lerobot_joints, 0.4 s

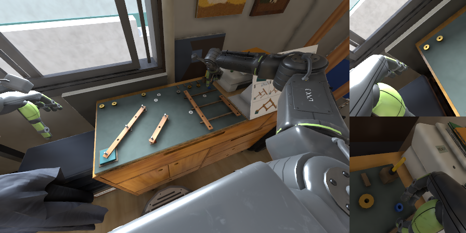R joints 99 53 -112 75 62 -71 87, 594 -458 61, 0 1 -100, 56 -83 -1, 30, tips 15 24 124, 24 69 125, 6 68 125, -10 40 66, -21 39 59. L joints 69 58 -40 125 66 -102 52, 440 250 206, 0 0 -100, -100 0 0, 96, tips 15 12 123, 21 -106 124, 4 -106 125, -13 -107 122, -28 -104 102. Torso joints 356. Base. Head -21 51. Camera 93 -28 499, 58 -23 -78, -36 -93 0
{"right_j1.pos": 99.0, "right_j2.pos": 52.6, "right_j3.pos": -111.8, "right_j4.pos": 74.7, "right_j5.pos": 61.6, "right_j6.pos": -71.4, "right_j7.pos": 86.6, "right_grip.pos": 31, "right_thumb_x.pos": 14.5, "right_thumb_y.pos": 24.1, "right_thumb_z.pos": 124.0, "right_index_x.pos": 23.9, "right_index_y.pos": 68.9, "right_index_z.pos": 125.5, "right_middle_x.pos": 5.8, "right_middle_y.pos": 68.4, "right_middle_z.pos": 125.0, "right_ring_x.pos": -9.6, "right_ring_y.pos": 40.1, "right_ring_z.pos": 65.9, "right_little_x.pos": -21.5, "right_little_y.pos": 38.6, "right_little_z.pos": 59.1, "left_j1.pos": 68.9, "left_j2.pos": 58.0, "left_j3.pos": -40.2, "left_j4.pos": 125.3, "left_j5.pos": 65.7, "left_j6.pos": -102.1, "left_j7.pos": 51.9, "left_grip.pos": 100, "left_thumb_x.pos": 15.0, "left_thumb_y.pos": 12.0, "left_thumb_z.pos": 123.1, "left_index_x.pos": 21.1, "left_index_y.pos": -105.6, "left_index_z.pos": 124.2, "left_middle_x.pos": 4.0, "left_middle_y.pos": -106.2, "left_middle_z.pos": 125.3, "left_ring_x.pos": -12.6, "left_ring_y.pos": -106.9, "left_ring_z.pos": 121.5, "left_little_x.pos": -28.1, "left_little_y.pos": -104.4, "left_little_z.pos": 102.2, "t1.pos": 356.3, "forward.pos": 0.0, "left.pos": 0.0, "turn_left.pos": 0.0, "pan.pos": -21.3, "tilt.pos": 51.0}

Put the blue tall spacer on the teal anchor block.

{"right_j1.pos": 96.6, "right_j2.pos": 50.7, "right_j3.pos": -111.4, "right_j4.pos": 69.1, "right_j5.pos": 61.7, "right_j6.pos": -70.6, "right_j7.pos": 87.8, "right_grip.pos": 31, "right_thumb_x.pos": 14.5, "right_thumb_y.pos": 24.2, "right_thumb_z.pos": 124.0, "right_index_x.pos": 23.8, "right_index_y.pos": 68.9, "right_index_z.pos": 125.5, "right_middle_x.pos": 5.8, "right_middle_y.pos": 68.4, "right_middle_z.pos": 125.0, "right_ring_x.pos": -9.6, "right_ring_y.pos": 40.1, "right_ring_z.pos": 66.0, "right_little_x.pos": -20.5, "right_little_y.pos": 38.6, "right_little_z.pos": 58.3, "left_j1.pos": 68.9, "left_j2.pos": 58.0, "left_j3.pos": -40.1, "left_j4.pos": 125.4, "left_j5.pos": 65.8, "left_j6.pos": -102.1, "left_j7.pos": 52.0, "left_grip.pos": 100, "left_thumb_x.pos": 15.0, "left_thumb_y.pos": 12.0, "left_thumb_z.pos": 123.1, "left_index_x.pos": 21.1, "left_index_y.pos": -105.6, "left_index_z.pos": 124.2, "left_middle_x.pos": 4.0, "left_middle_y.pos": -106.2, "left_middle_z.pos": 125.3, "left_ring_x.pos": -12.6, "left_ring_y.pos": -106.9, "left_ring_z.pos": 121.5, "left_little_x.pos": -28.1, "left_little_y.pos": -104.4, "left_little_z.pos": 102.2, "t1.pos": 356.4, "forward.pos": 0.0, "left.pos": 0.0, "turn_left.pos": 0.0, "pan.pos": -21.2, "tilt.pos": 51.0}
